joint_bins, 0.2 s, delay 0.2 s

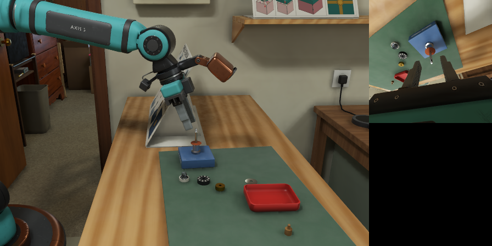R joints 0 2 98 0 57 0, 766 5 127, 37 1 -93, 0 100 0, 44. Base. Camera 902 -863 450, -16 92 -35, 99 17 0

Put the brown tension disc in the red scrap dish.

128 131 131 128 122 128 92 128 128 128
